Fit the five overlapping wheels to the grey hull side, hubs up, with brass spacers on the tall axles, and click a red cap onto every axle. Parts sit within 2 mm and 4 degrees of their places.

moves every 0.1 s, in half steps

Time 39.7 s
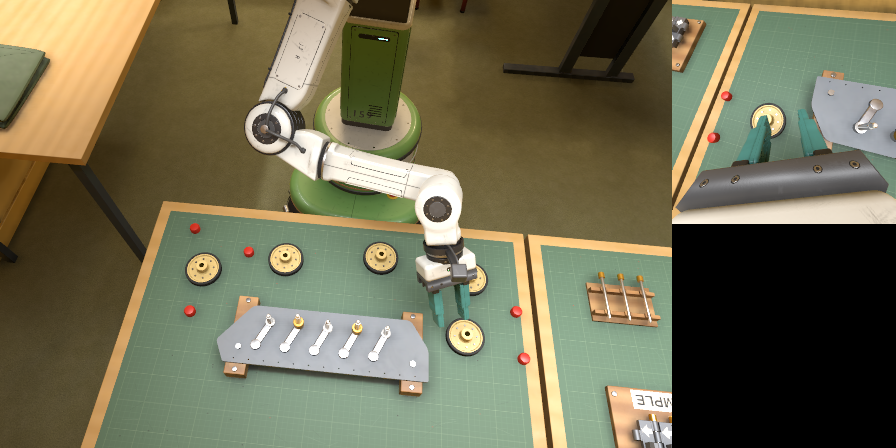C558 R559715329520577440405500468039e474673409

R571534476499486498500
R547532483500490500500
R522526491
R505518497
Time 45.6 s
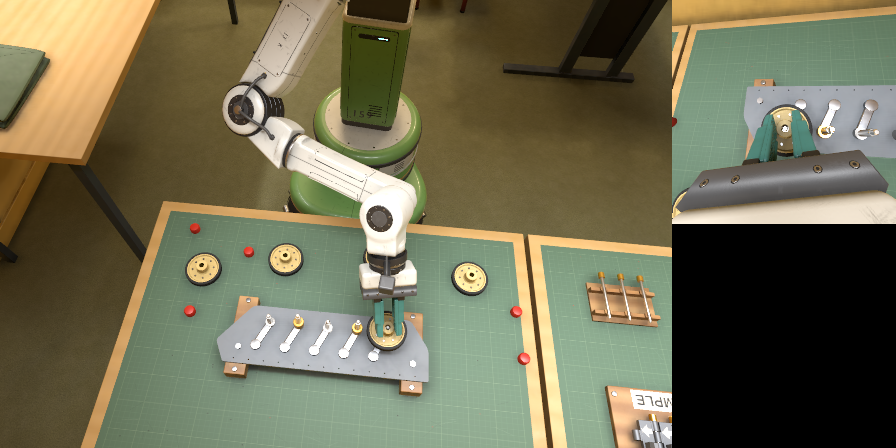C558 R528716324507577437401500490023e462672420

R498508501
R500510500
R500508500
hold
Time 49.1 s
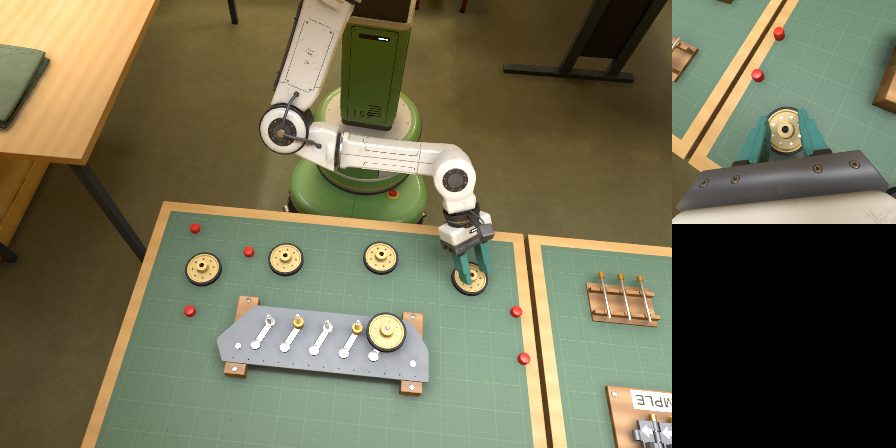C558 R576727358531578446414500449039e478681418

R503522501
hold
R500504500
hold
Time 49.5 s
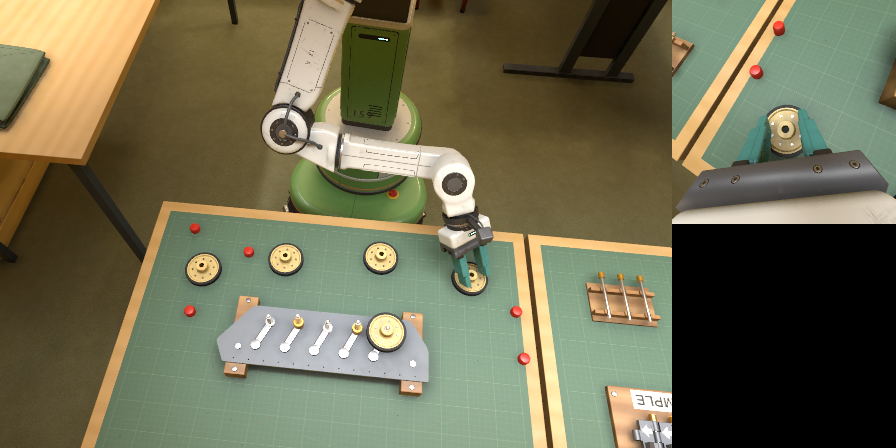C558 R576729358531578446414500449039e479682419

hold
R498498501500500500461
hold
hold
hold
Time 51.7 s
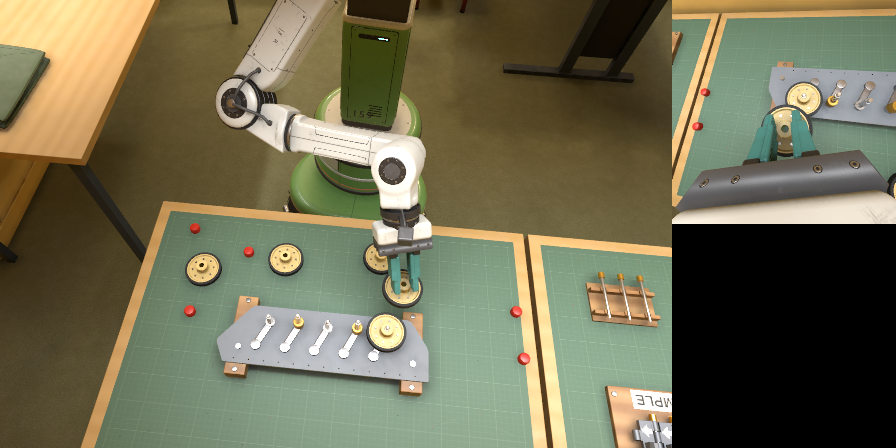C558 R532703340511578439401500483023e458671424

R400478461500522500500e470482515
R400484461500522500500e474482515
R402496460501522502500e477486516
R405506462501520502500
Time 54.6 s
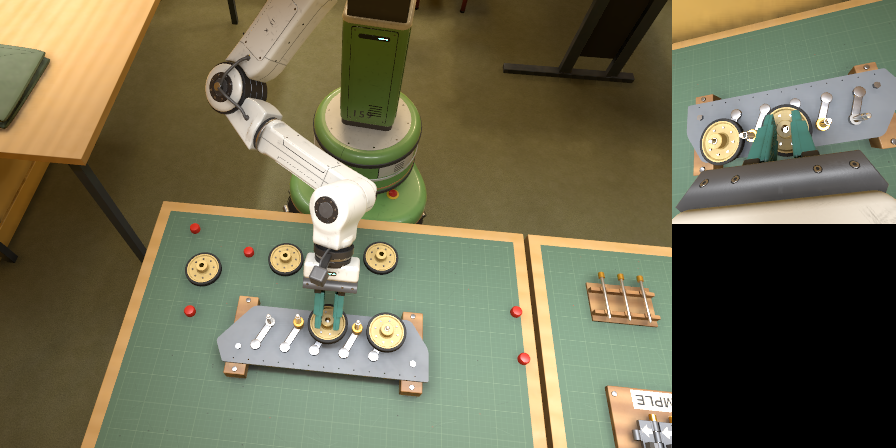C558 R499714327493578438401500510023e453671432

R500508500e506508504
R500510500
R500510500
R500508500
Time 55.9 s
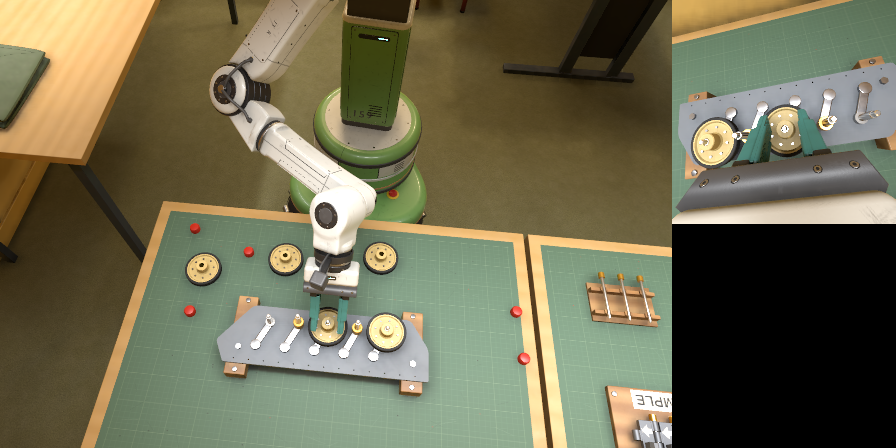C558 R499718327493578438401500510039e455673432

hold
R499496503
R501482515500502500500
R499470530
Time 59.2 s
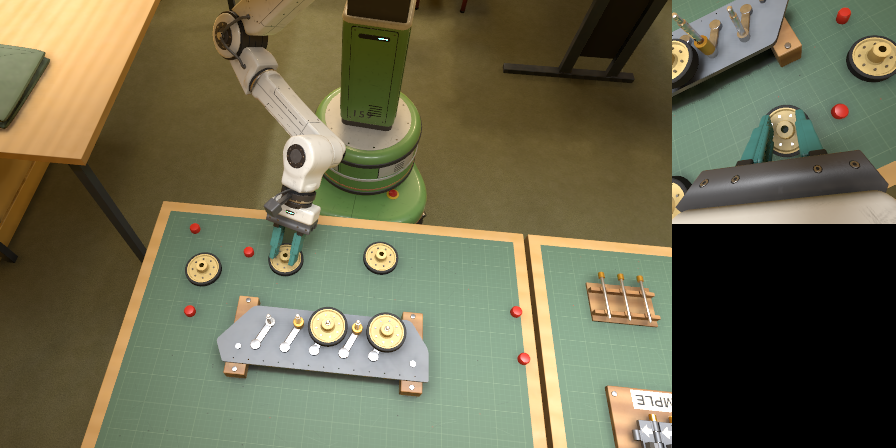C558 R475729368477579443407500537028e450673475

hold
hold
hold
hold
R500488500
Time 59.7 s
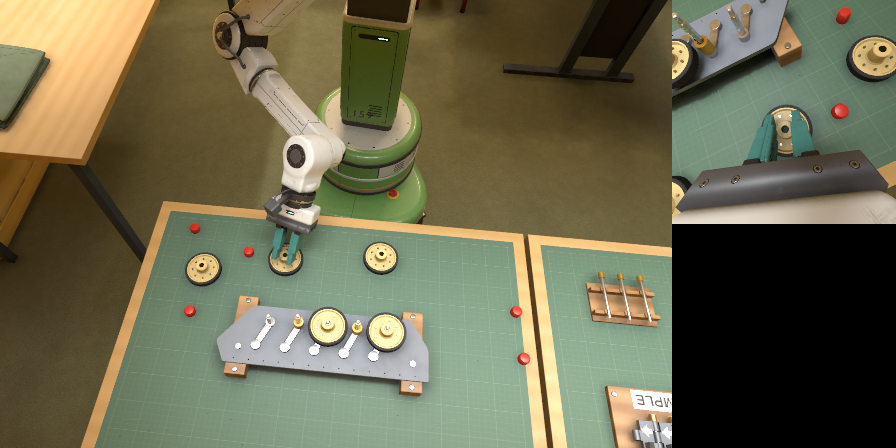C558 R475729368477579443407500537023e450673475

R502468499
R499448485
R496436462500498500500
R493434441500496500500
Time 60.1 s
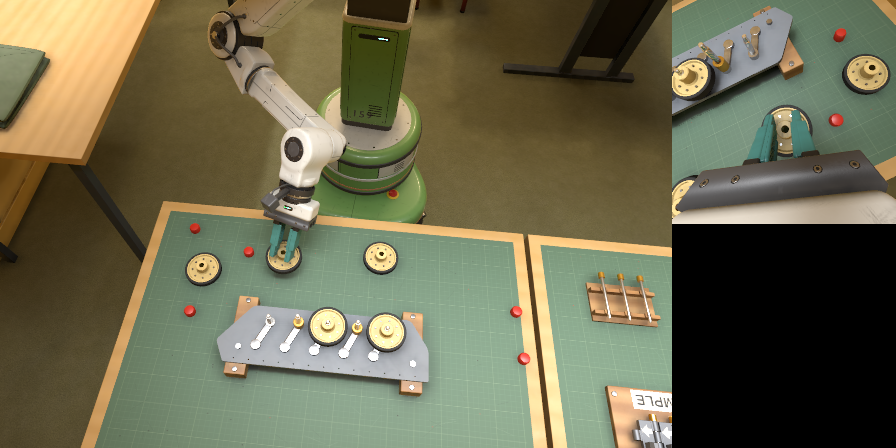C558 R475719364477579443407500537023e448672471

R492442430500496500500
R491450424500496500500
R491454419498496501500
R490460418498496501500
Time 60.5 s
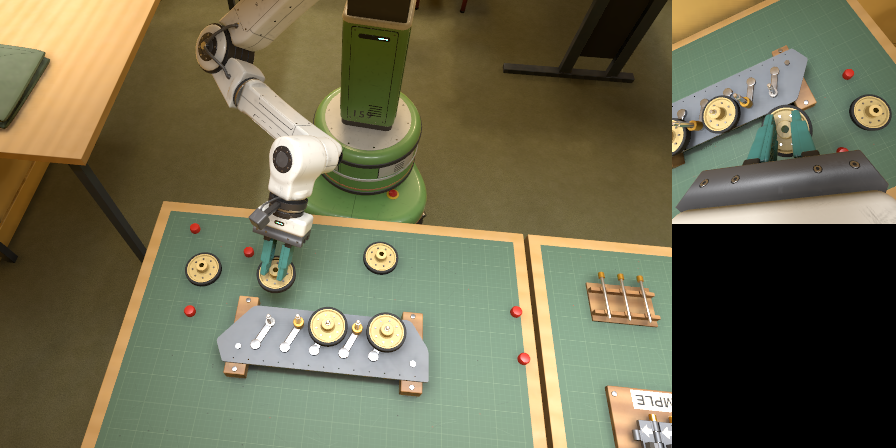C558 R473708347479579442406500534023e444669455

R489468416500496500500
R490484422500496500500
R492504439498496501500e506494454
R496518462
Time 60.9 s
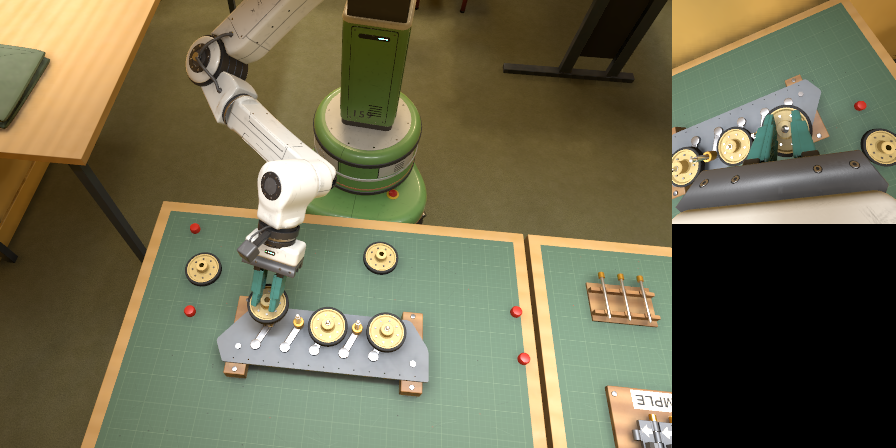C558 R471705331481579442405500531023e444665441

R499522485
R499514498
R499506503
hold
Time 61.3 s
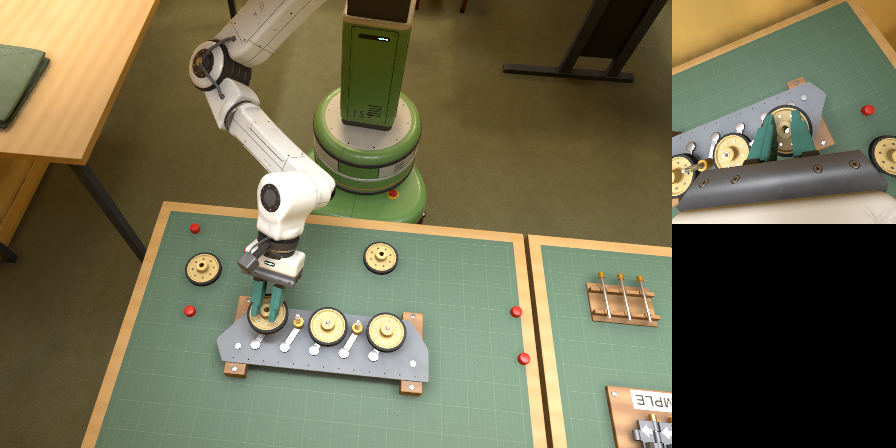C558 R471708329481579441405500531023e445666440

hold
hold
R500500500
R500504500
R500506500
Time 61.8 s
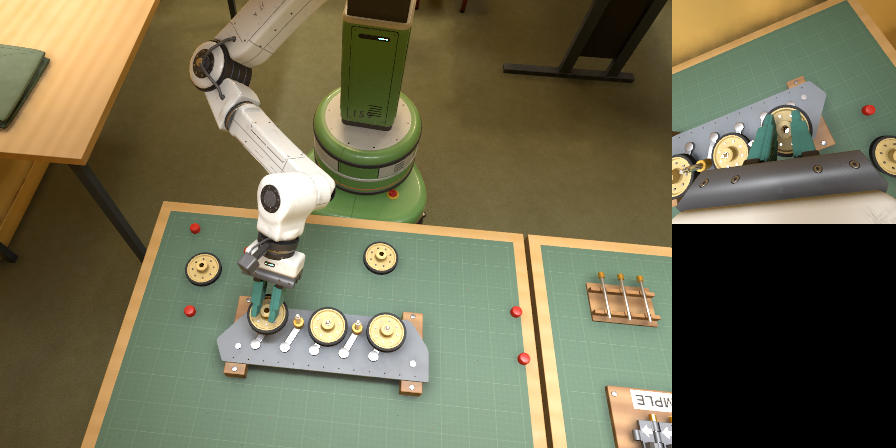C558 R471709329481579441405500531023e445666440

R498508501
R499508503
R501510502
R502510499
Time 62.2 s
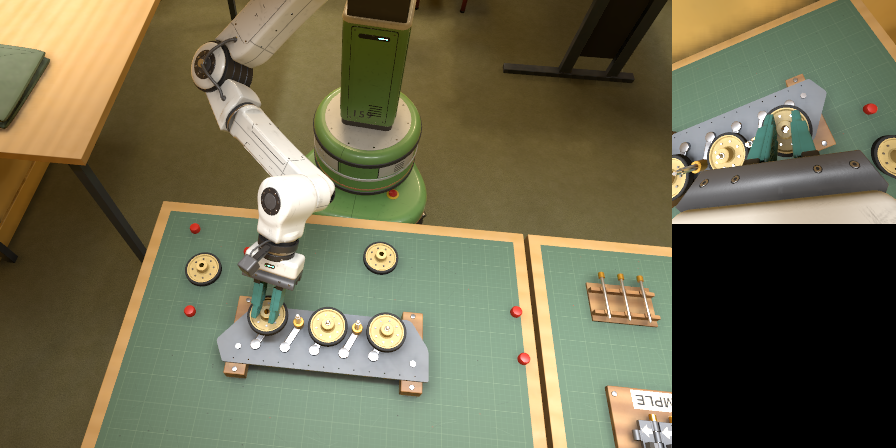C558 R471711329481579442405500531023e446667440

R502508499
R500508500
R500510500
R500510500
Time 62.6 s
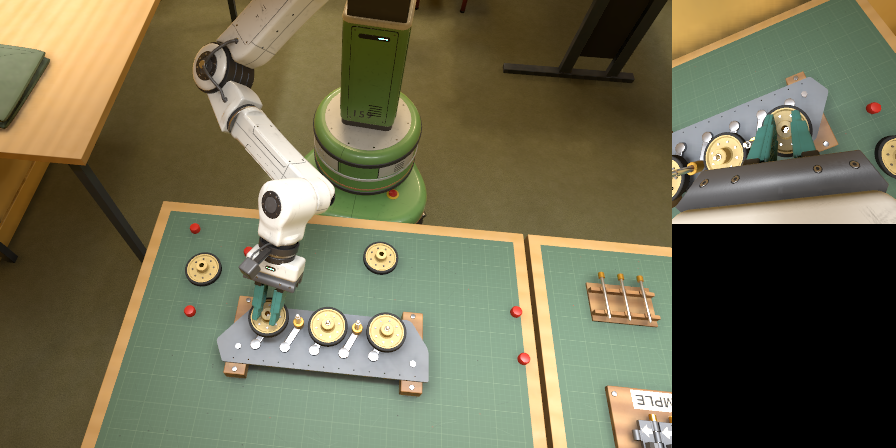C558 R471713329481579442405500531023e446667440

R500508500
R500508500
R500508500
R500510500
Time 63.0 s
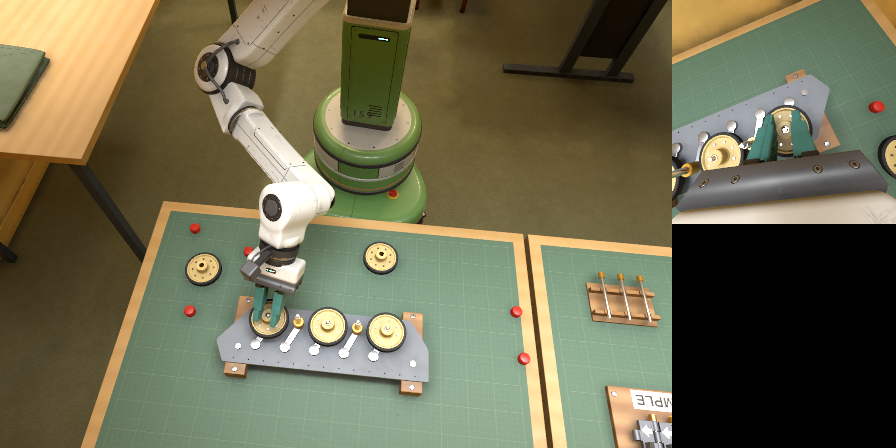C558 R471715329481579442405500531023e447668441

R500510500
R500510500
R500508500
R500506500
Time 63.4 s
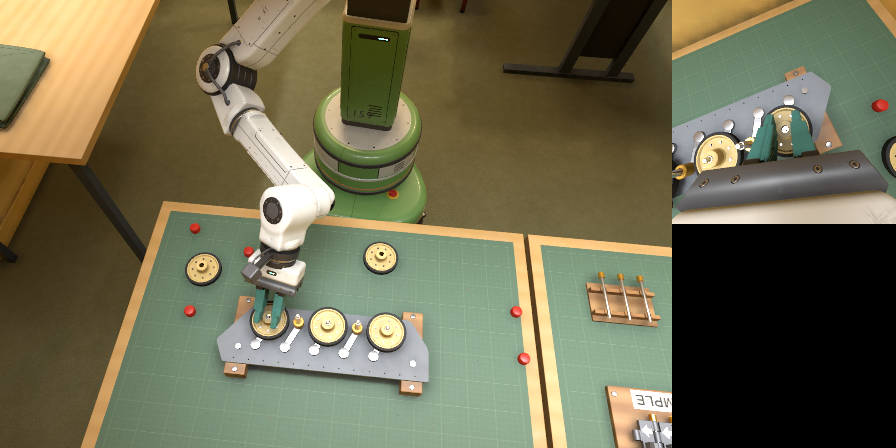C558 R471718329481579442405500531023e448669441

hold
R500500500
hold
hold
R500500500500500500516
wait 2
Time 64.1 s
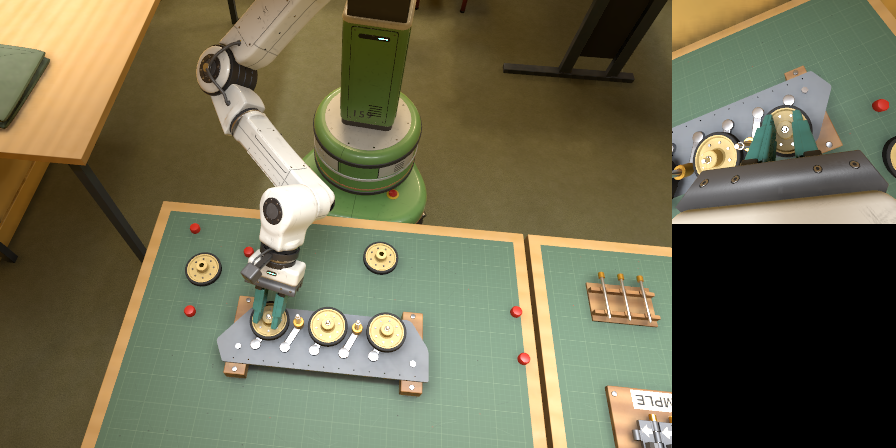C558 R471718329481579442405500531030e448669441

hold
hold
hold
R501488506
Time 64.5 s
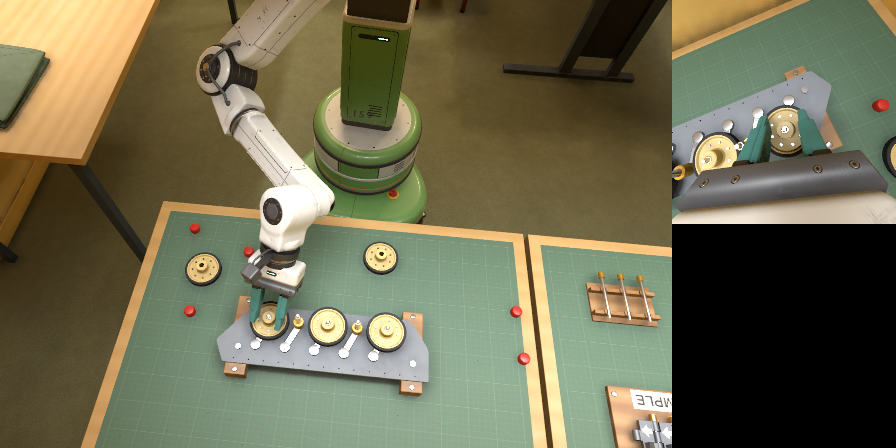C558 R471718329481579442405500531039e448669441

R501468515e494496510
R484462530500506500500
R453474548500514500500
R429490560500520500500
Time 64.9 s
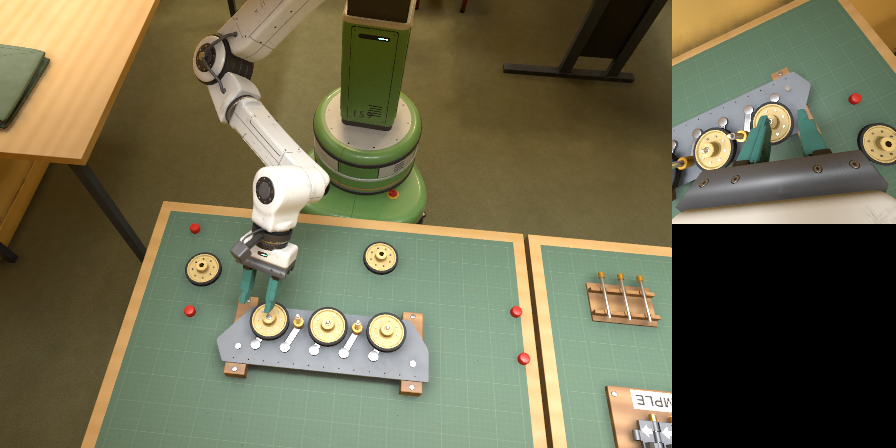C558 R464712337477579443407500537039e445668447

R420498564500522500500
R419504563498520501500e497504571
R419510561498520501500e501506569
R420516560500522500500e503504564
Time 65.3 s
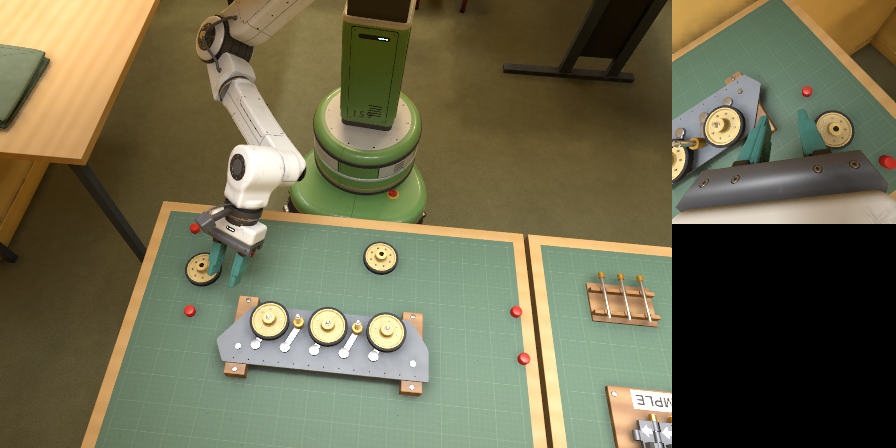C558 R447713351468578446414500551039e444669463

R420518560501522502500e504500558
R428522554501518502500e510502551
R443530542500516500500e512508538
R462532528500512500500
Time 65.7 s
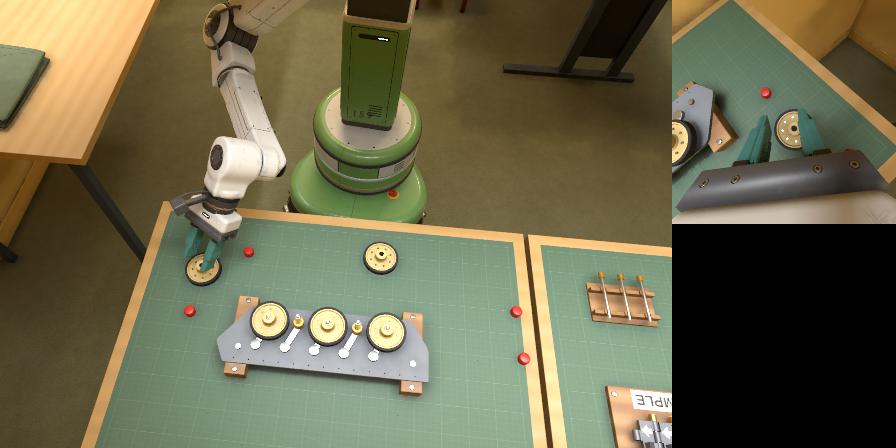C558 R433719361461578451422500562039e446670473

R484524513
R497518504
R502512499
hold
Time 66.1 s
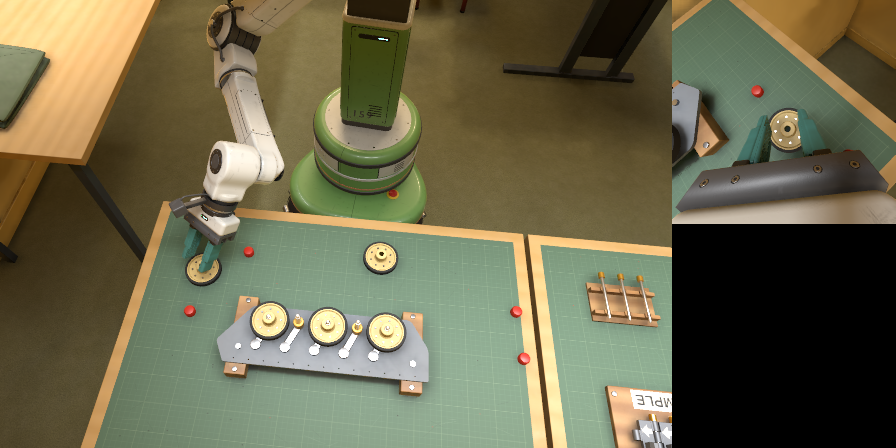C558 R432722362460578451422500563039e447671474

R500502500
R500500500
hold
hold
R497516499
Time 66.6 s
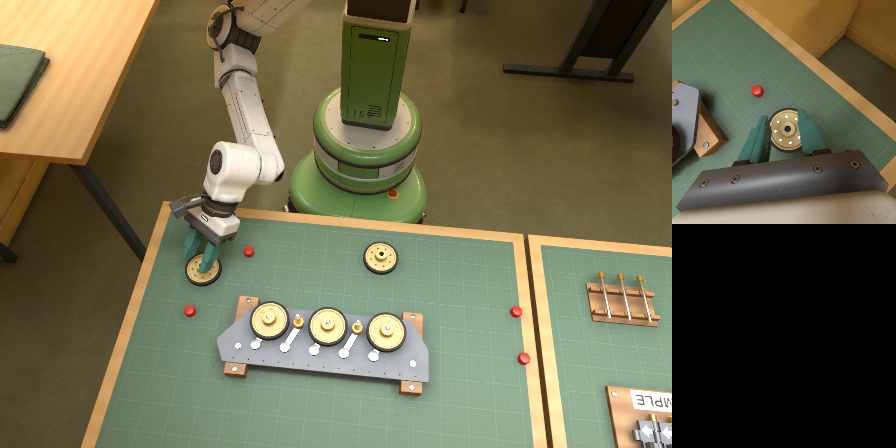C558 R432722362460578452422500563039e447671474

R496530500
R498532501
R498522501
R500512500
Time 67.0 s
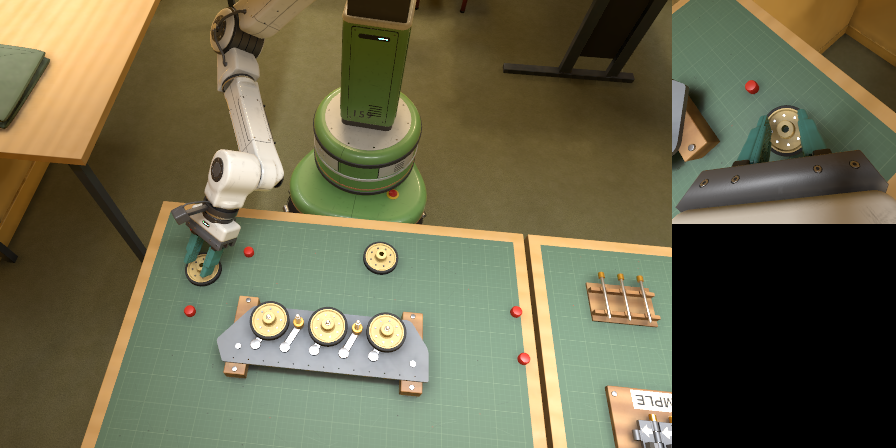C558 R431728362460578452422500563039e449673474

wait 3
R500498500500500500461
hold
hold
R500500500
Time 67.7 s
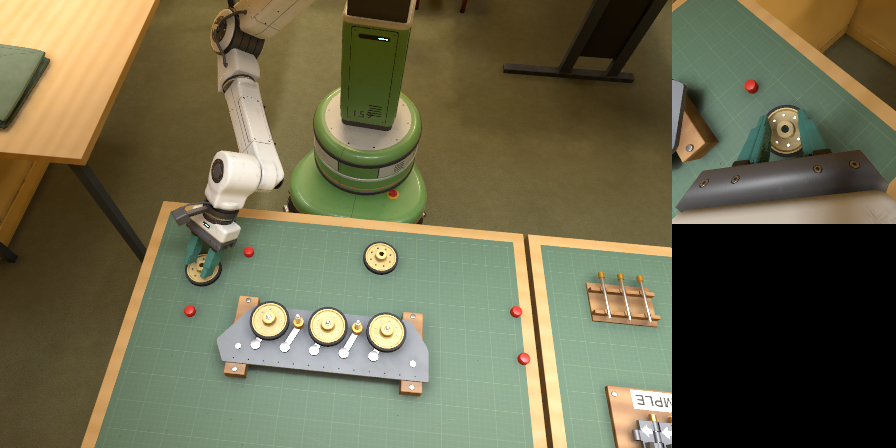C558 R431729362460578452422500563036e449673474

hold
hold
hold
hold
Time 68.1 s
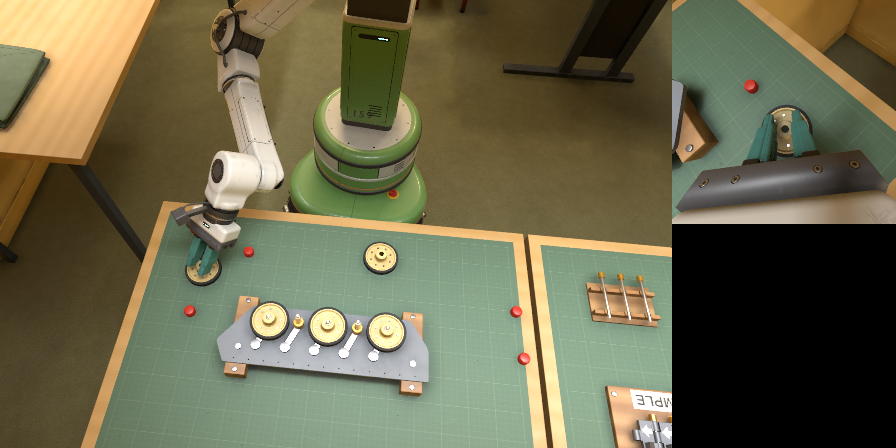C558 R431729362460578452422500563023e449673474

R502486499
R504462498500498500500
R521442487500492500500
R549436469500484500500
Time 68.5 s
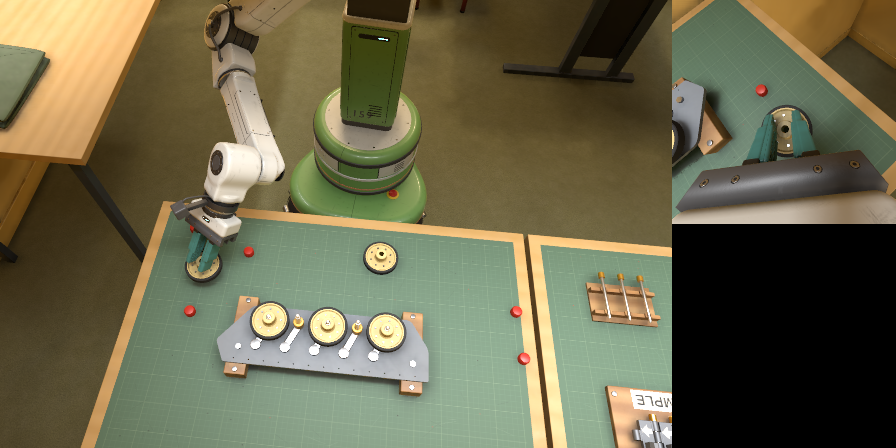C558 R434720360462578450420500560023e446670474

R574438452500480500500e484490459
R583444447500480500500
R587450446500478500500
R589456445498478501500
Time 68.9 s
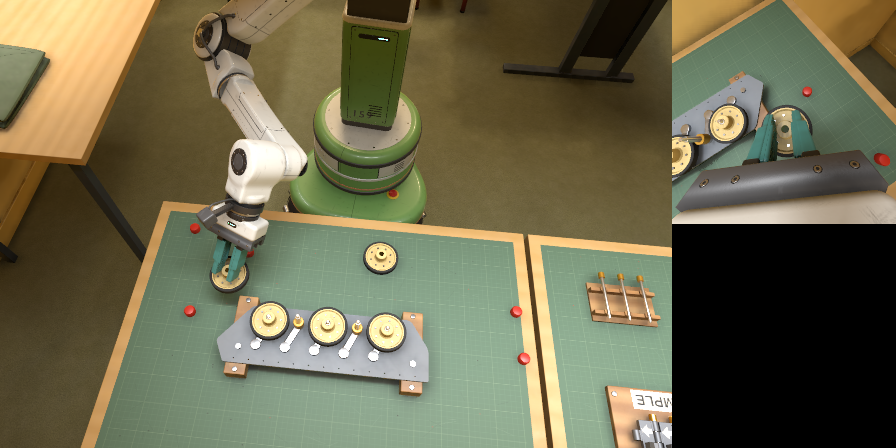C558 R452709348471578445411500546023e443668463

R590460444498478501500
R590462444500478500500e505494428
R592466443499478498500
R594474442499478498500
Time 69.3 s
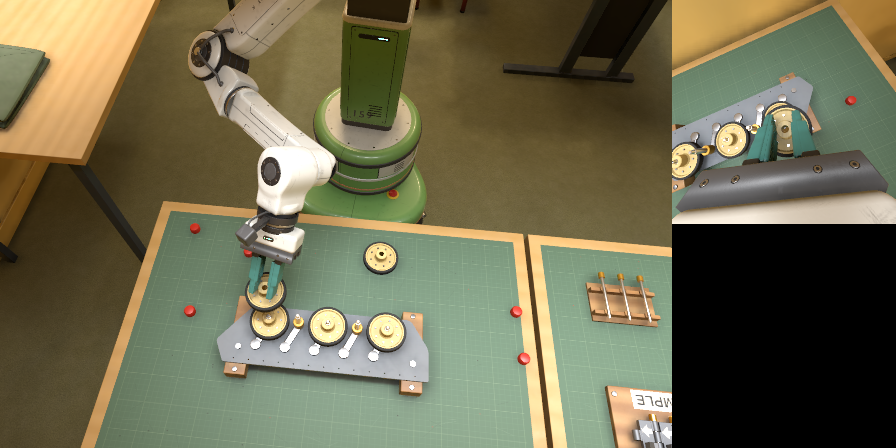C558 R472701336480578441405500532023e443666447

R583488447500480500500
R567504460500484500500
R545516473498488501500
R521518487
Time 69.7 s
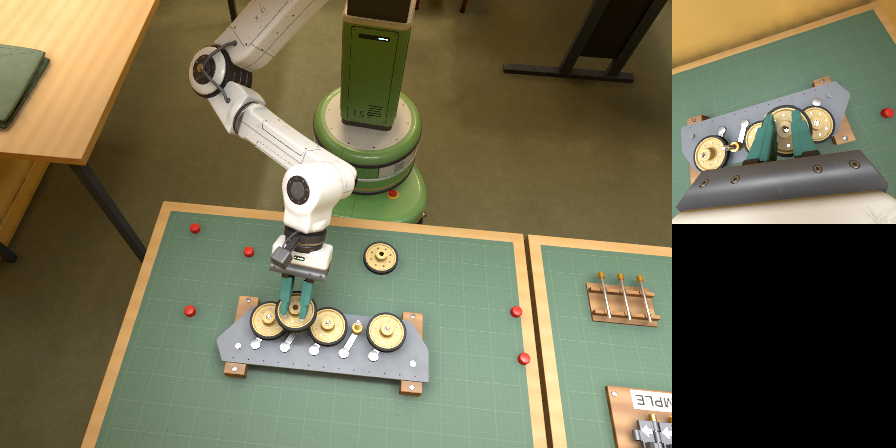C558 R485703328486578439402500521023e446665435

R504514498
hold
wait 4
R498500501
hold
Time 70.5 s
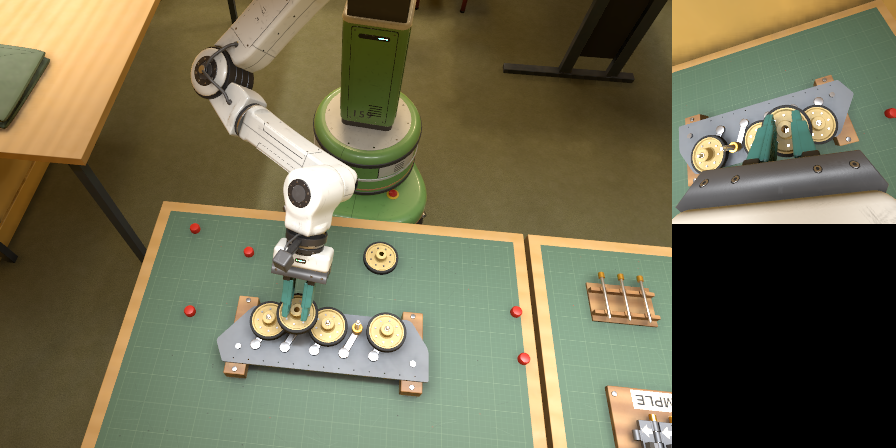C558 R485704328487578438402500521023e447665435

hold
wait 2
R500502500
R500506500
R500508500e504510504
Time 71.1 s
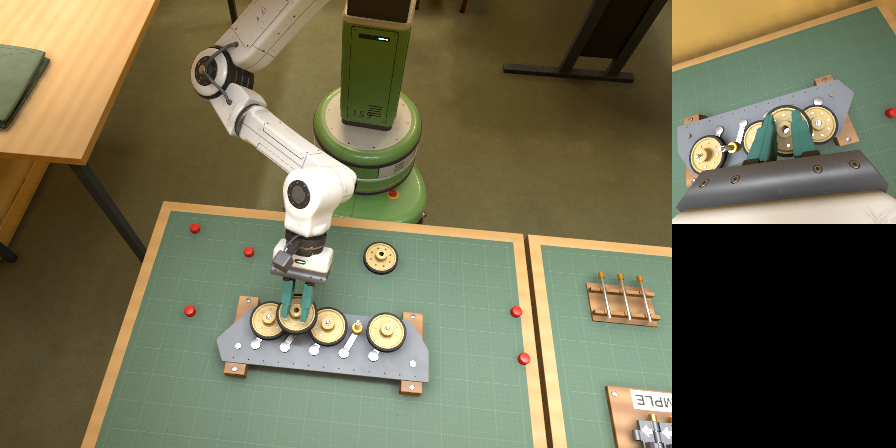C558 R485705328487578438402500521023e447666435

R498508501
R498508501
R501508502
R503510501
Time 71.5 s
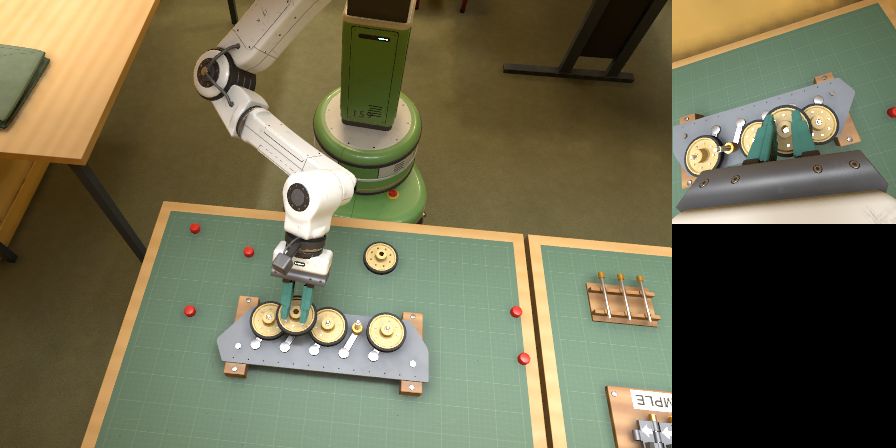C558 R485707328486578438402500521023e448667436

R503510501
R503516501
R500500500
R500496500
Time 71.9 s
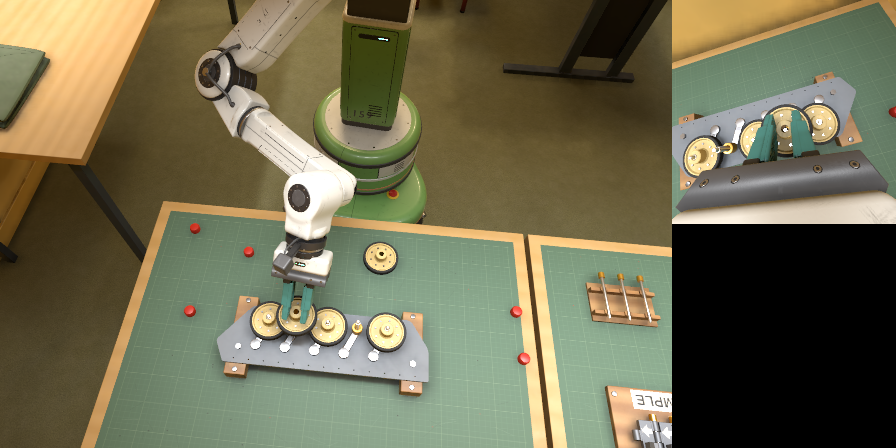C558 R485708328486578438402500521023e448667436

hold
hold
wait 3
R501500502
R503502501
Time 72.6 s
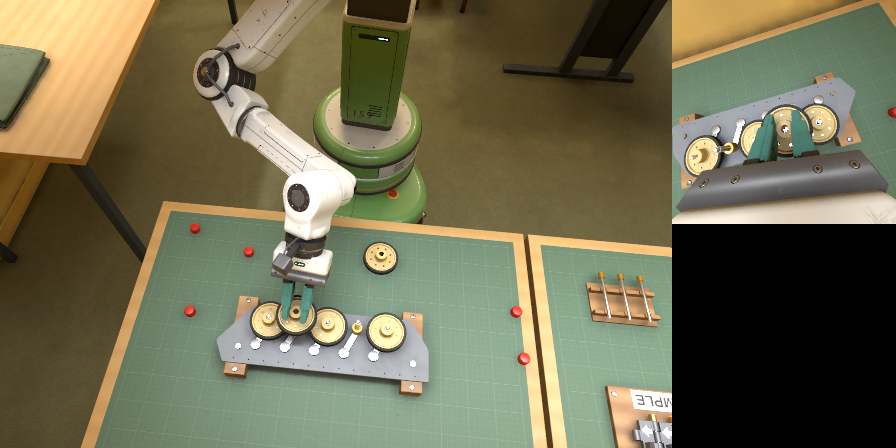C558 R485707328486578438402500521023e448667436

R503502501
R503502501
R501504502
R500504500
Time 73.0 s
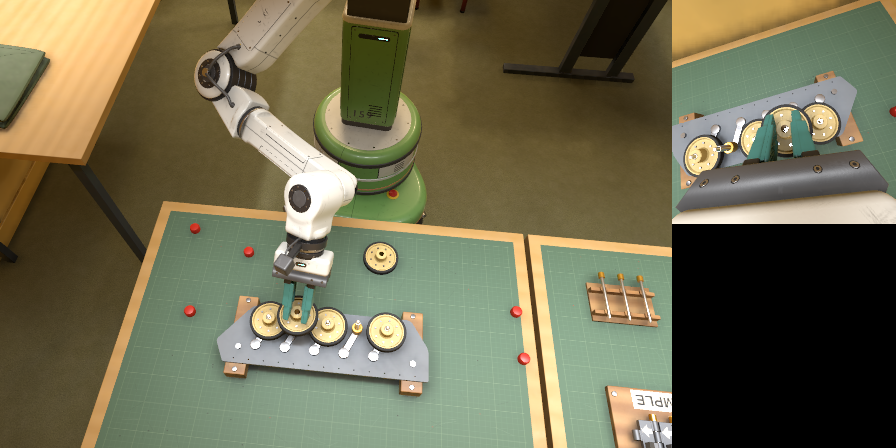C558 R485708328486578438402500521023e448668436

R500506500
R500508500
R501510502
R501510502
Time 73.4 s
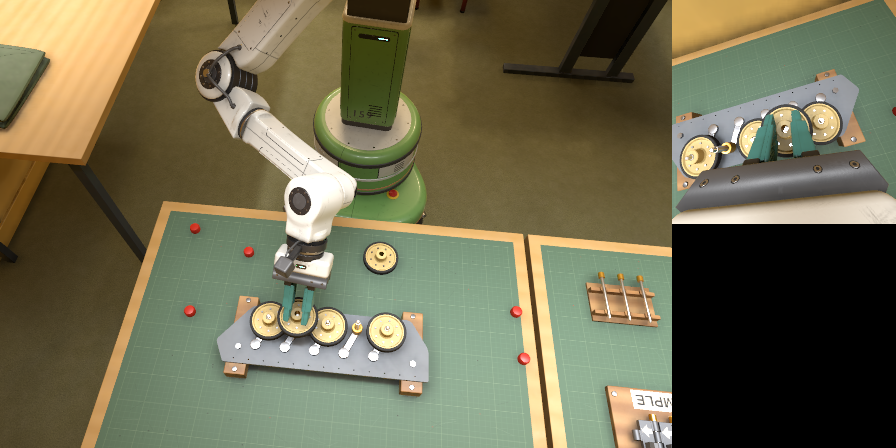C558 R485710328487578438402500521023e448668436

R500508500
R500508500
R500508500
R500508500
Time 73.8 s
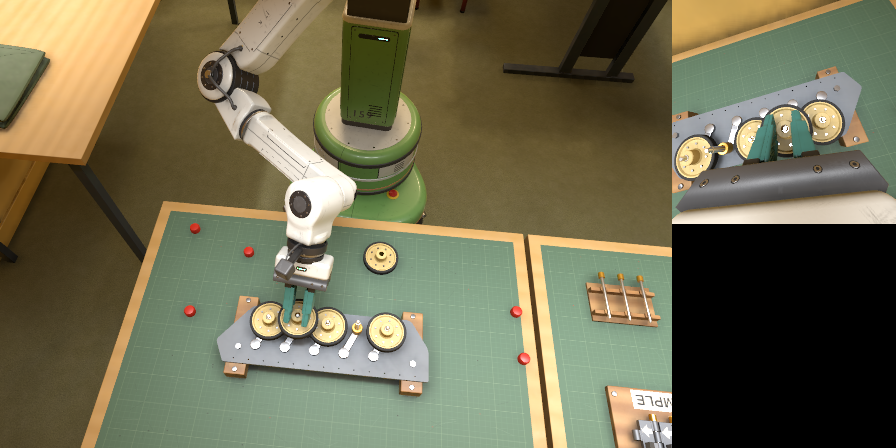C558 R485712328487578438402500521023e449669436

R500508500
R501508502
hold
hold
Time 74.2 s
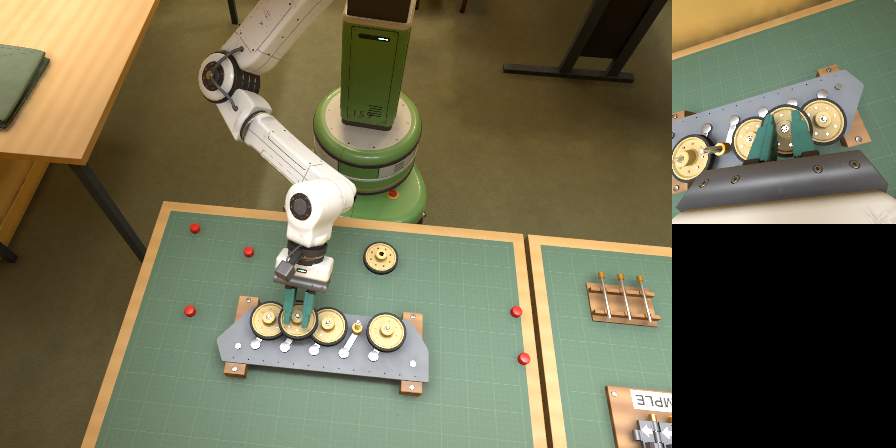C558 R485714328486578438402500521023e449669437

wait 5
R503500501502500499516
hold
hold
R501498502
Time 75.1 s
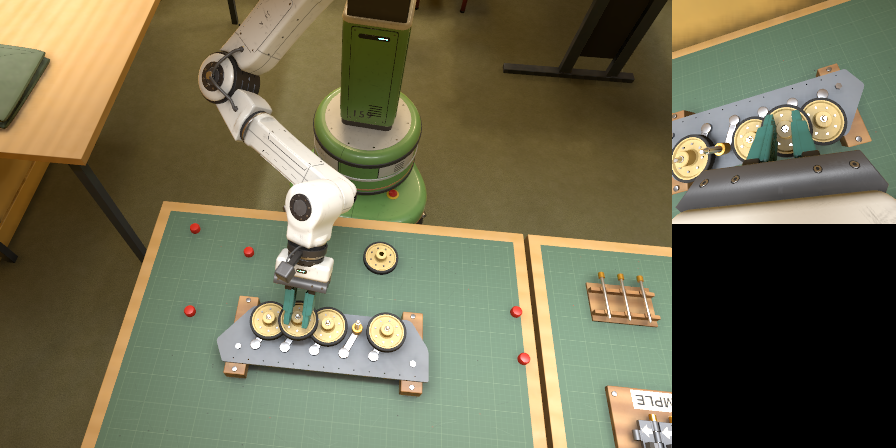C558 R485714328487578439402500521028e449669436

hold
hold
R500492504
R504478516
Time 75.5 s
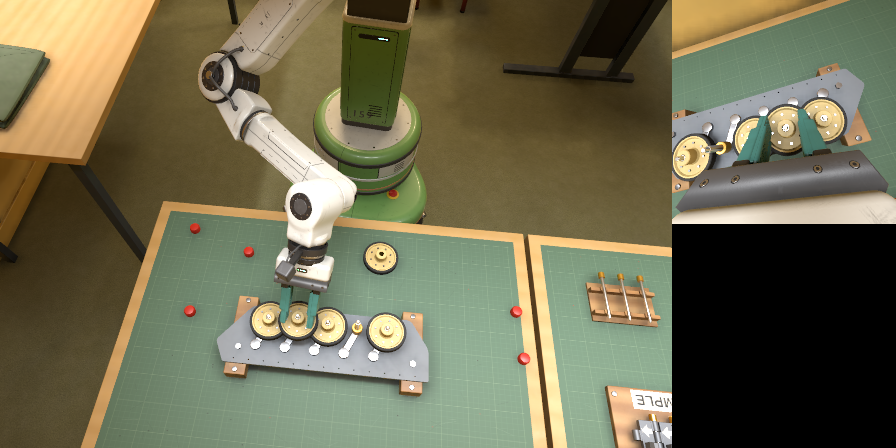C558 R485713328487578439402500521039e449669437

R514468533500496500500
R538470553500490500500e491502531
R556480564500484500500e497508535
R569494566502484499500
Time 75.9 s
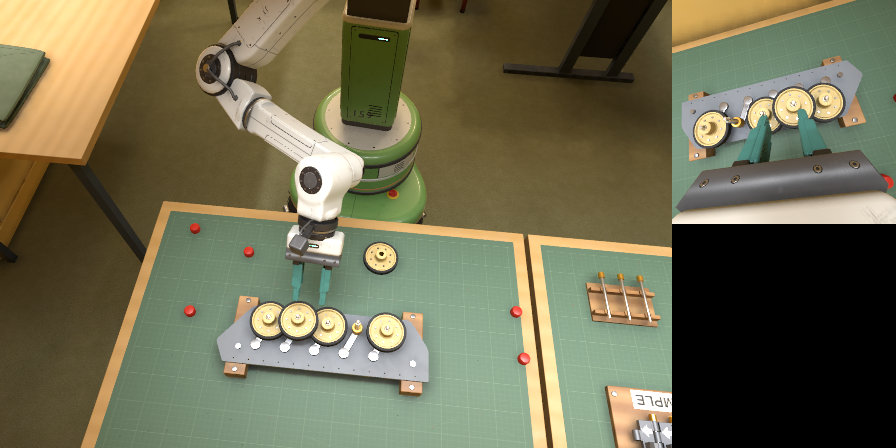C558 R493708339491578438401500514039e447669443

R571502565502484499500
R572508564502484499500
R572512564502484499500
R574516564502482499500
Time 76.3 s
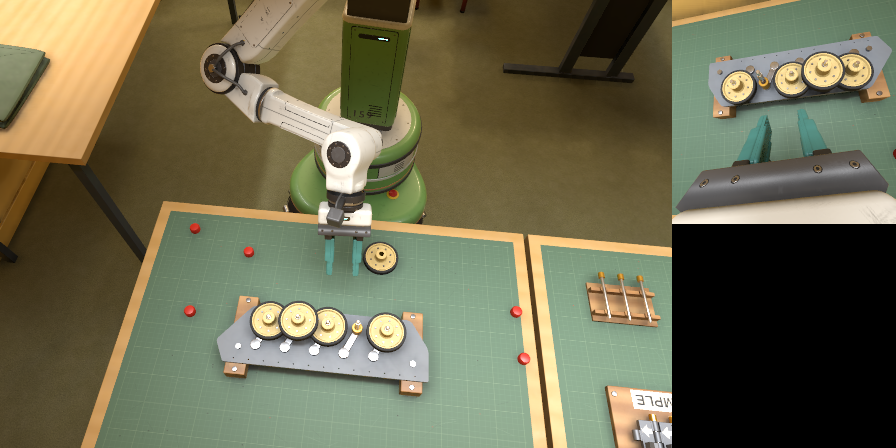C558 R508709353499579438400500502039e448672447

R573520562501482502500
R571526561501484502500
R565532555502486499500
R547538541502488499500
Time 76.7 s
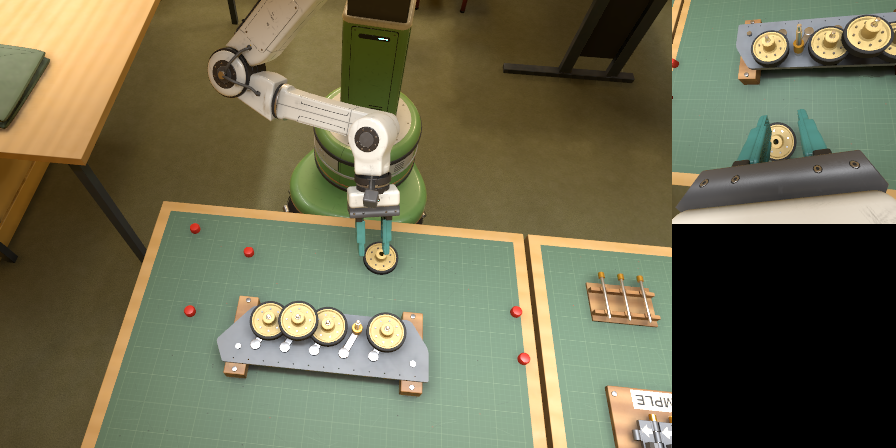C558 R523714366506579439400500490039e451675450

R530540525502490499500
R515532513
R504522504
R500512500
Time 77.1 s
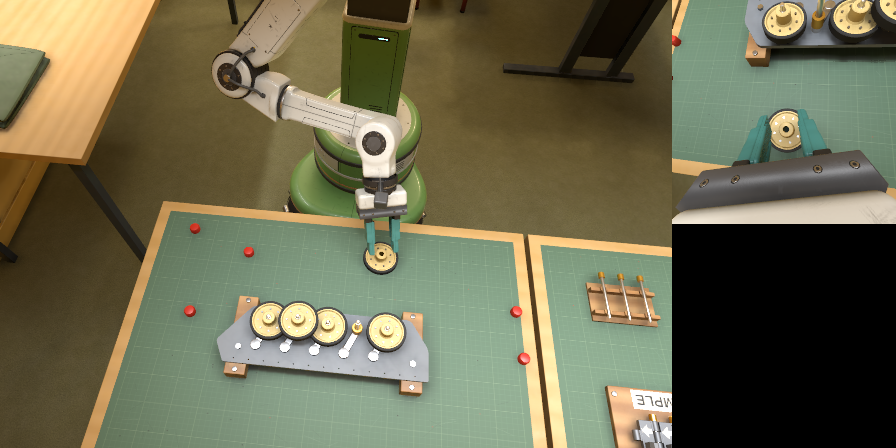C558 R528721369509579440401500486039e452676451

R499506498
hold
hold
R503516501
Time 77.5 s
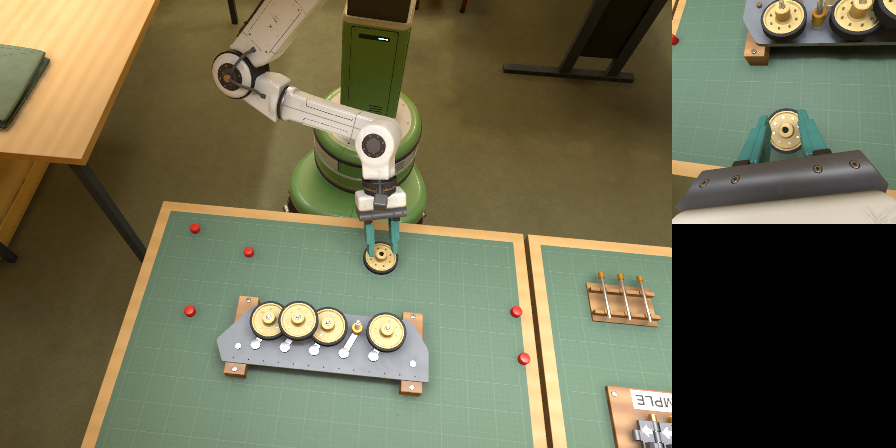C558 R527722369509579440401500486039e452676451

R503530501
R502530499
R502522499
R500512500
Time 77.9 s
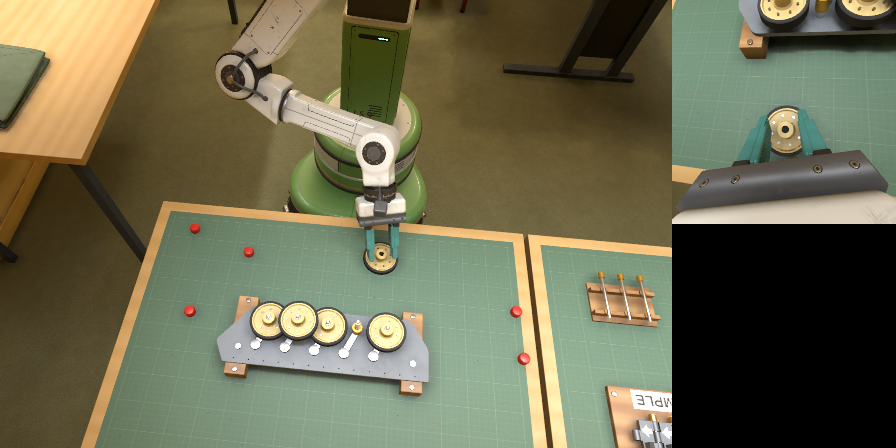C558 R528728369509579440401500486039e454677452

hold
hold
hold
R500500500500498500461
hold
